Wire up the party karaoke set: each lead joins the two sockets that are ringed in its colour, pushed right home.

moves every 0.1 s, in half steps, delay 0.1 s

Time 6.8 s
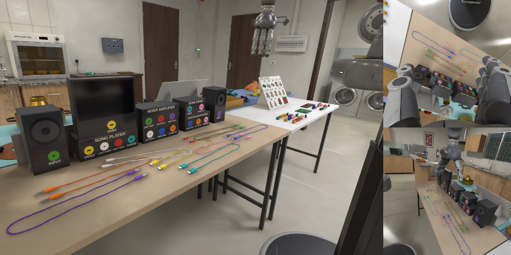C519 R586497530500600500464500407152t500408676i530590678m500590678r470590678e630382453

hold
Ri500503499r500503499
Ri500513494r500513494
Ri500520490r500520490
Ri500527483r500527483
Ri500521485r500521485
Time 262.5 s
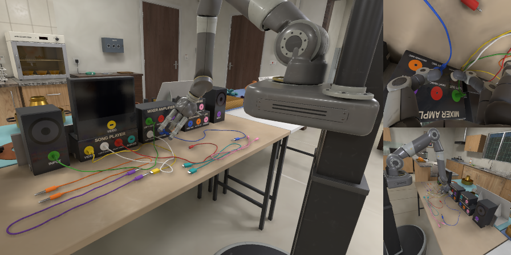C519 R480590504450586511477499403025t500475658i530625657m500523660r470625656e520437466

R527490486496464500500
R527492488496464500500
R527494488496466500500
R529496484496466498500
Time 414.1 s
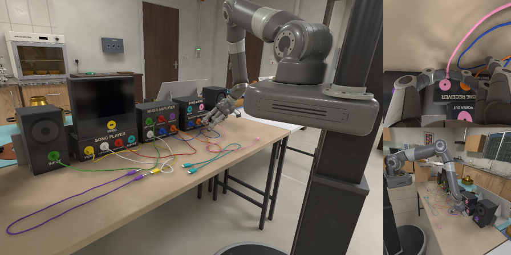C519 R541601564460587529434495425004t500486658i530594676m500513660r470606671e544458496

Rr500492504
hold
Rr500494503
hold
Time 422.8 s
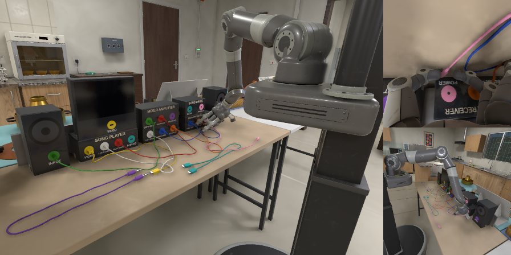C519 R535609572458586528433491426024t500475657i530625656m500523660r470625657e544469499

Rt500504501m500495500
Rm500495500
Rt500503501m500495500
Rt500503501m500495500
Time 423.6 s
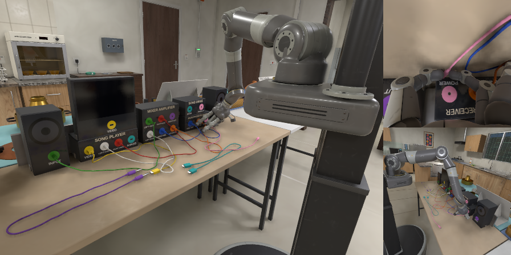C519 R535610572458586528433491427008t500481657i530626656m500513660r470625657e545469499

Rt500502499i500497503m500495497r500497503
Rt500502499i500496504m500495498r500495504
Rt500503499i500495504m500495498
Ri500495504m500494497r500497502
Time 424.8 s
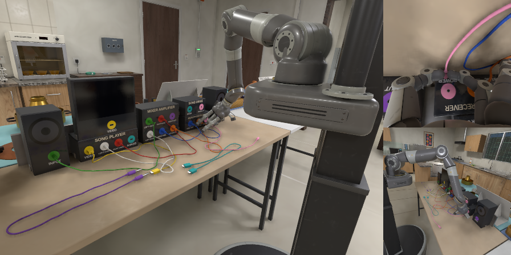C519 R535608571458586528433491426004t500482658i530619662m500510660r470615665e544467498

R500452500t500509495i500493505m500486492r500495503
R500460500i500492505r500497502
R500476500t500510495i500492505m500485491r500496502
R500488500t500511494i500492505m500484490r500494504
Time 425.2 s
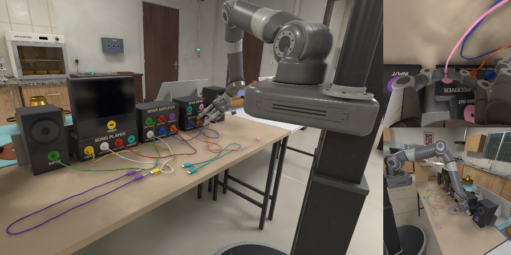C519 R535598571458586528433491426004t500483658i530610668m500510660r470610668e544459496

Ri500492504r500493504
R500500500i500492504m500483489r500492504
Ri500493503r500494503
Rr500494503
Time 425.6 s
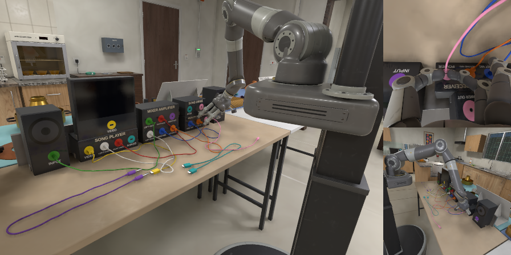C519 R535596571458586528433491426004t500483658i530600674m500510660r470603672e544458495

R504502494i500497502r500494503
R509506487502502498500
R513508481504502498500
R515510477504500498500
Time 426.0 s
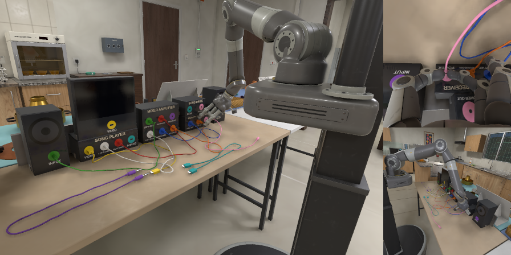C519 R536597570459586529432492427004t500483658i530596676m500510660r470596676e544458495

R519514477
R517516481502500498500
R513514485
R509510489
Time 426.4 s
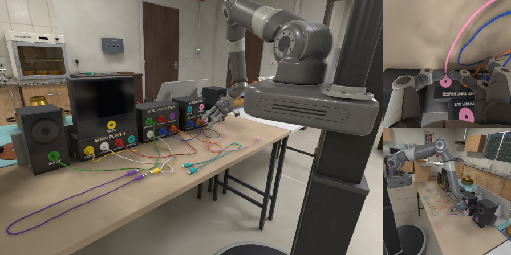C519 R539600565460586531432495427004t500483658i530595676m500510660r470595676e544457495

hold
hold
hold
hold
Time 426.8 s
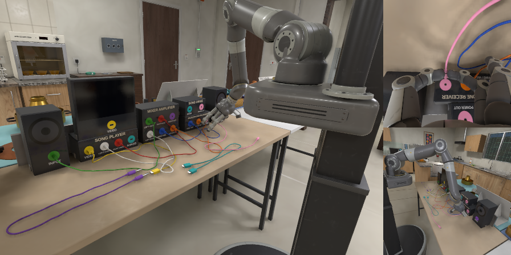C519 R541601564460586531432495427004t500483658i530595676m500510660r470595676e545458495

R500500498
hold
hold
hold
R494498504
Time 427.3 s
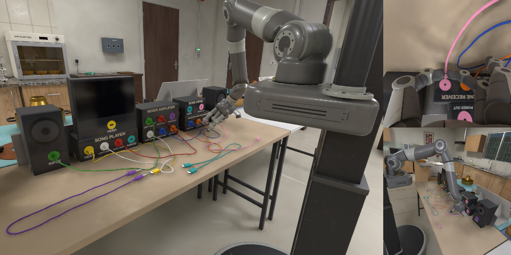C519 R541601564460586531432495427004t500483658i530595676m500510660r470595676e545458495

R489498511
R483498515e488508499
R481496517e488508499
R479496519500500502500e492508500
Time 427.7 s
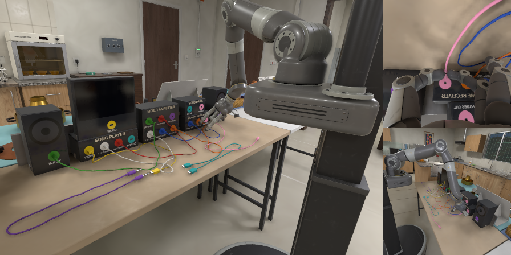C519 R538601566460586531432495427004t500483658i530595676m500510660r470595676e543458495

R479496519
R485498515500498500500
R488498509
R492498506
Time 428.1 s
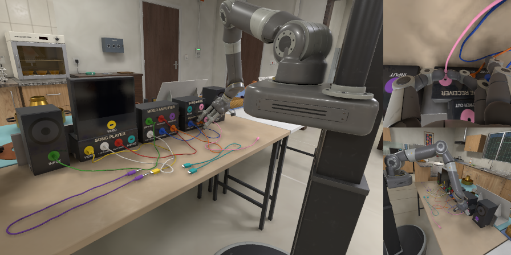C519 R534600570459586530433494426004t500483658i530595676m500510660r470595676e542460495

hold
R496500504
hold
R498500502
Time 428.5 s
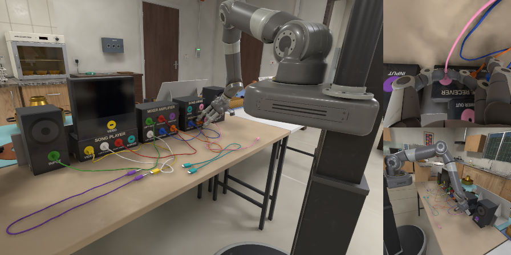C519 R533600571459586531433495426004t500483658i530595676m500510660r470595676e541460495

hold
R498500502t500513493m500481488r500499500
Rt500515491m500478485
Rt500517489m500475482
Rt500519487m500471479
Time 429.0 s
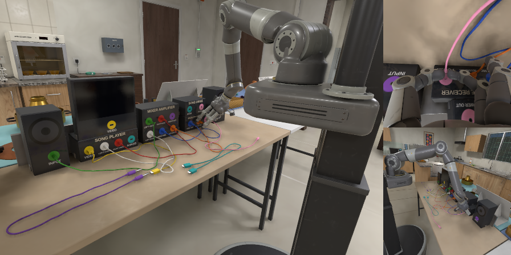C519 R533600571459586531433495426004t500483659i530595676m500510660r470594676e541461495

Rt500520487m500470478
R496500500t500518489i500499500m500474482
Rt500515491m500478486
R494500500500498500500t500513492m500481488
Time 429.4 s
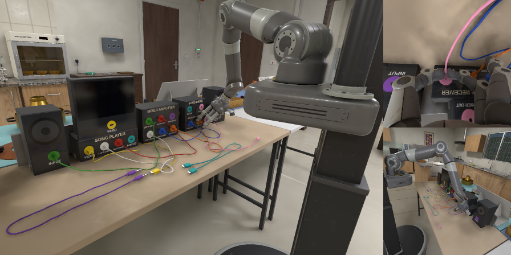C519 R533600571459586531433495426004t500483659i530595676m500510661r470594676e541461495

R494500500500496500500t500512493m500483490
R492500500t500510494m500485491
R492500500500498500500t500510495m500486492
R492498500500496500500t500509495m500487492
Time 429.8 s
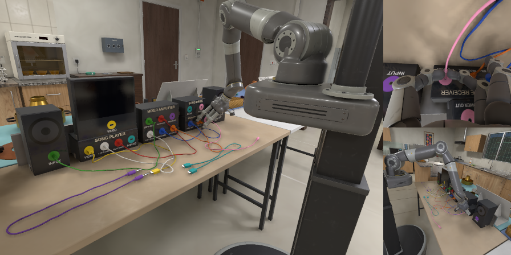C519 R533600571459586530434495425004t500483659i530594676m500510661r470594676e541461495

R492498500m500487493
Rt500508495m500488493
R492500502500496502500t500508496
hold
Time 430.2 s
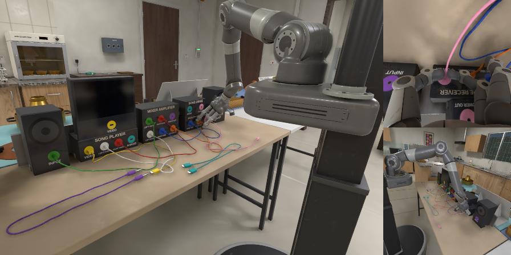C519 R532600571459586529435495424004t500483659i530594676m500510661r470594676e541461495

R490500503500496500500
hold
Rm500489493
R496500500
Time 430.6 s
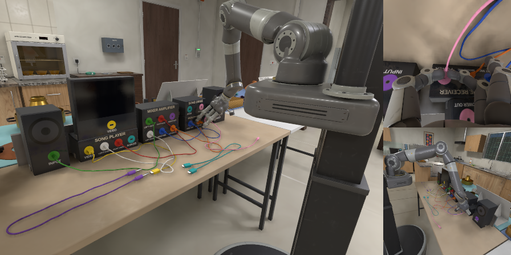C519 R532600571458586529436495423004t500483659i530594676m500510661r470594676e541461495

hold
Rt500510495i500503499m500486491r500503499
Rt500516490i500506497m500476483r500506497
Rt500523484i500505498m500466472r500505498
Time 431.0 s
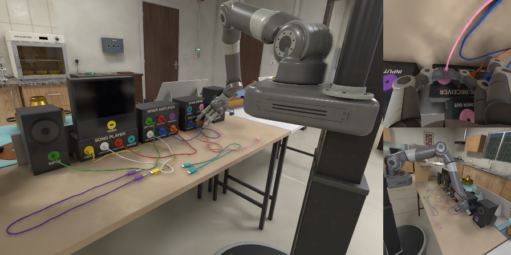C519 R532600571458586529436495423004t500483659i530596676m500510661r470596676e541461495

R496498500i500501500r500501500
Rt500524483i500497501m500465471r500497501
R494500500r500496502
R494500502i500497501
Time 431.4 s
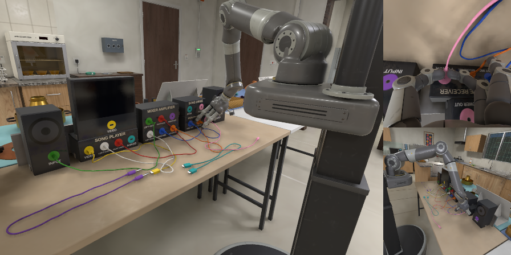C519 R532600571458586529436495423004t500483659i530597675m500510662r470597675e541461495

R492498502
R490498501
R494502500t500520487i500498501m500471477r500499500
Rm500471478r500499500
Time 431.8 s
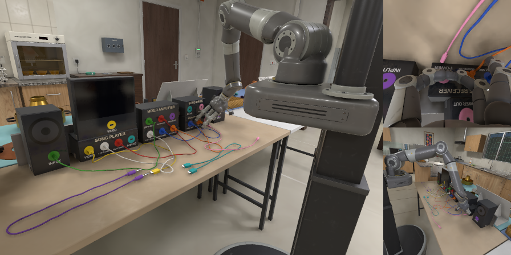C519 R531599572458586528437495423000t500488656i530596676m500504657r470595676e541461495

R500502502500500500500
Rm500471477
R498500502
hold
hold
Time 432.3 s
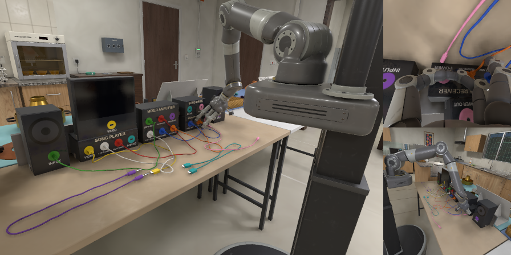C519 R530600572457586528438494422000t500488656i530595676m500504658r470596676e541462496

hold
R504500496500500500500t500517489i500502499m500474480r500502499
R508500494t500507495i500514493m500489491r500510495
R513502489500502500500t500494501i500522487m500509500r500522488
R517504485500506500500t500489502i500519488m500516502r500521487
R517510485498512500500i500516489r500516489
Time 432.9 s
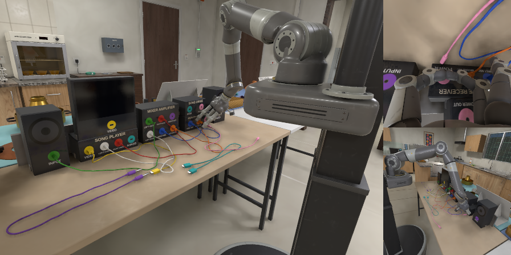C519 R532600570457586528437494422000t500487656i530607670m500506657r470607670e542461496

R513518489498516500500t500493501i500511491r500509492
R506526498498512500500t500497500r500509492
R500532502498508500500r500505496
R498532502i500501499r500505496
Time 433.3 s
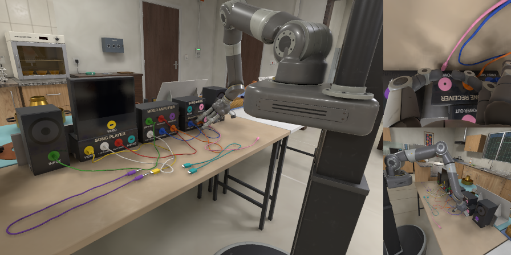C519 R535604568460586531430493429019t500478658i530624658m500520660r470621661e542462496

R496528504r500503497
R496524500r500502498
R496520498t500505500m500496500r500498501
Rm500495500
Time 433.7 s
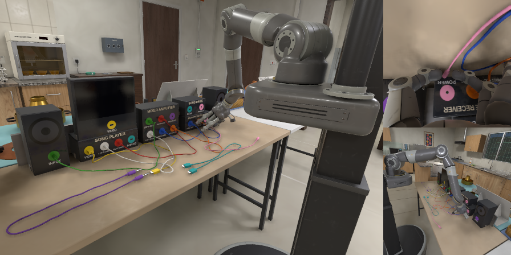C519 R535609569459586530429491430020t500477658i530625657m500520660r470627655e544467498

R494510496
Rt500503501m500495500
Rm500495500
Rt500502501m500495500
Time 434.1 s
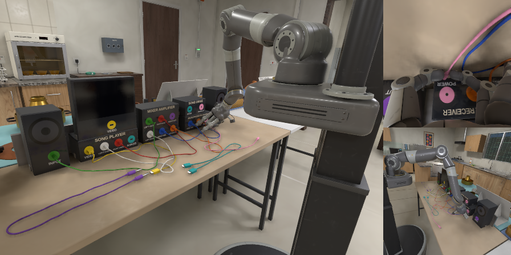C519 R535610569460586531429492430011t500482657i530625656m500516660r470620661e543467498

R498508496t500503501m500495500
Rt500500501m500499500
Rt500507497i500496503m500487493r500504497
Rt500515491i500494505m500475482r500500499
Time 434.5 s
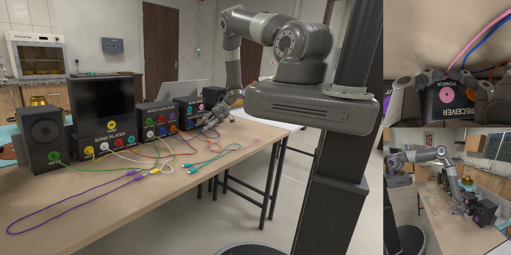C519 R535610569460586531429493430005t500484657i530625656m500512661r470619662e542467498

Rt500521486i500493506m500466473r500496503
Ri500493506r500492506
Rt500521486i500493506r500492506
Rt500522486i500492506r500492505
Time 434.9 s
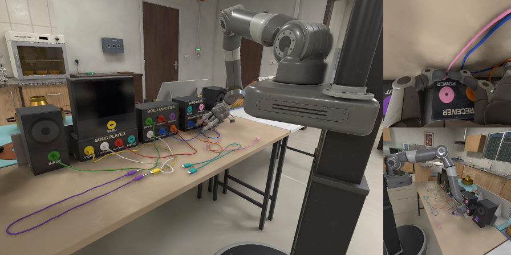C519 R534610569460586531429492430004t500484657i530624657m500511661r470616664e542467498

Rm500465472r500492505
R498508498r500492505
R500500498t500522485i500492506r500492505
R502492496r500492505
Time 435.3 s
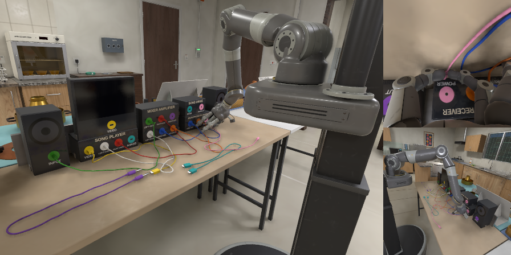C519 R535610569460586531429492430004t500484658i530622659m500511661r470606670e543467498

R506482494502498498500t500523485i500492506m500465471r500493503
R509478489502496498500t500519489i500492505m500471478r500496502
R517478483502494500500i500492505r500497501
R521478479500492500500i500493505m500471478r500497501
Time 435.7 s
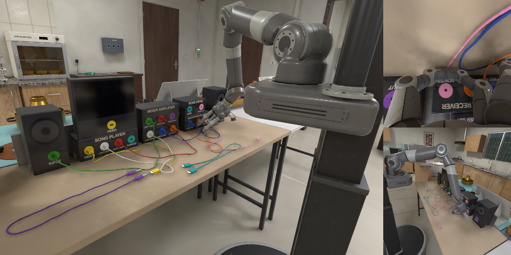C519 R536606568460587530430493429000t500489655i530613665m500505657r470597675e543464497

R525476477500490500500t500519488i500495504m500470477
R517482483500492500500i500494504
R508492494i500493504
Ri500492504m500470476
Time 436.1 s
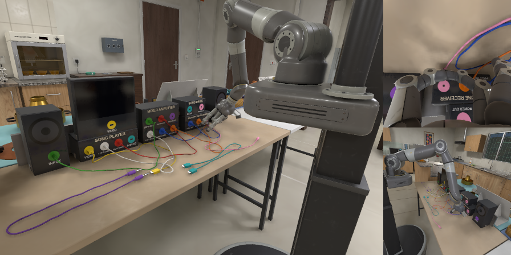C519 R540602563458586529435493425000t500489656i530606670m500505658r470594676e545459496

Ri500493504
R498498500t500516488i500497502m500473478r500502499
R496496504500498500500t500505494i500509496m500488489r500512494
R490496509500494500500t500489500i500517490m500511499r500517491
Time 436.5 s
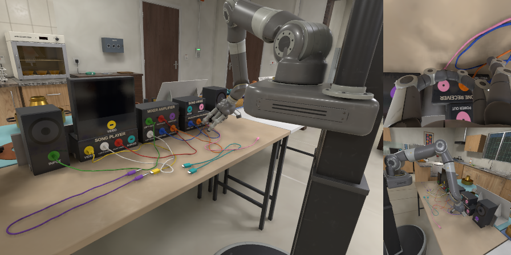C519 R540602563458586528435493425000t500489656i530598674m500505658r470594676e545459496

R487496511500492500500t500481504i500520487m500523503r500522487
R485494513498492500500t500482505i500516489m500522504r500516489
R485494513498490500500t500488502i500511491m500514503r500512490
R483494515500490502500t500495500r500505496
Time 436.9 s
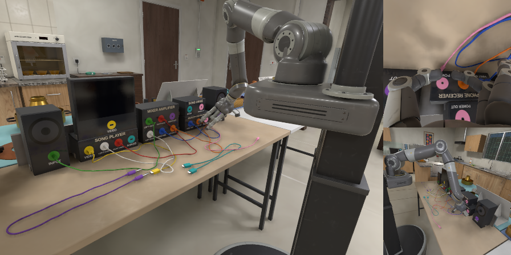C519 R538600565457587525439492421025t500475658i530619662m500523660r470618663e545459496

R483494515500490502500t500499499i500504497m500501500r500507494
R485494513498492500500r500503497
R487494511498494500500t500501500i500504497m500499500r500504496
R490496507500496500500
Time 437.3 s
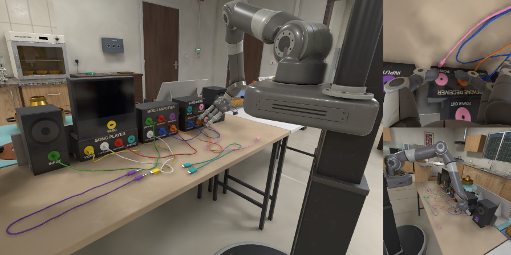C519 R534599568455586521445491417034t500470658i530623658m500527660r470622659e545461497

hold
Rt500501500m500499500
hold
Rm500499500
Rt500501500
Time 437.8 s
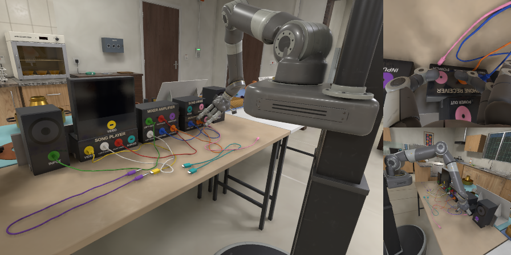C519 R533599569454586520446491416031t500472658i530624658m500526660r470625657e544462497

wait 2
R498510504500498502500
R496524508500496502500
R495538510
R495542510500498500500
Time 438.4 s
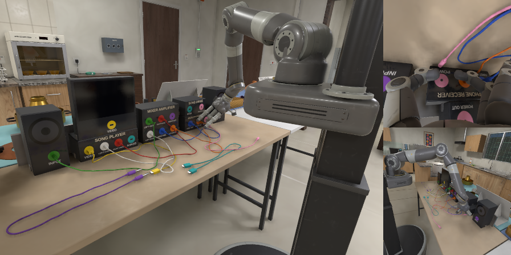C519 R532602570453586520448491415030t500472658i530624658m500526660r470625657e545464498

R498536504
R502526502
R502518500
R498512500
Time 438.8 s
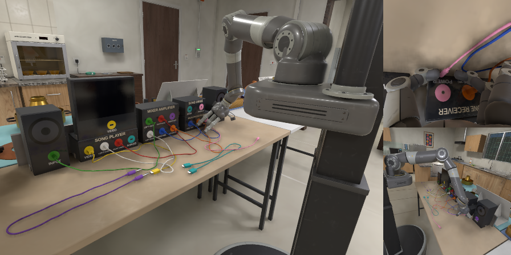C519 R532609571453586519449491415030t500472657i530624657m500526660r470625657e546472500

R498510498i500501499
Rt500503501m500495500
Ri500499500
Rt500503501m500495500
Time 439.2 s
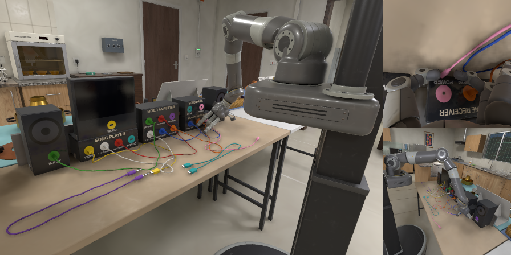C519 R532610572453586519448491415026t500474657i530625656m500523660r470625657e546472501

Rt500503501m500495500
Rm500495500
Rt500503501i500501499m500495500
Rt500503501m500495500
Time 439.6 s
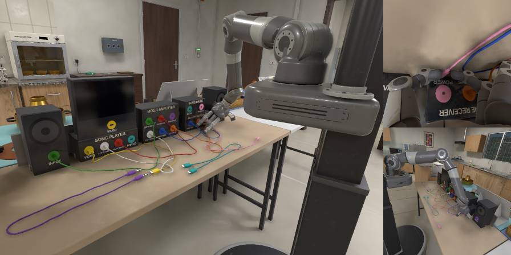C519 R532610572453586519449490415017t500477657i530624658m500517660r470625657e546472501

Rt500503501m500495500
Rt500503501m500495500
Rt500503501m500498500
Rt500502499m500494497r500499501
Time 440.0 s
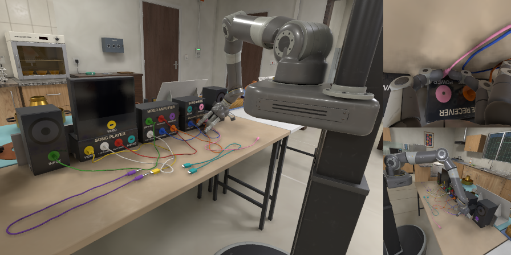C519 R532610572453586519448491415010t500480657i530624658m500513661r470625657e546472501

Rt500502499i500499501r500497503
Rt500502499i500498502m500494497r500495504
Rr500495504
Ri500497502
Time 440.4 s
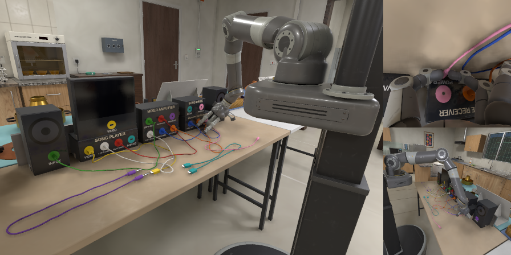C519 R532610572453586519448490415008t500480657i530624658m500512660r470621660e546472501

Ri500497503r500498502
hold
Ri500494505
R498502498i500496503
R500492496
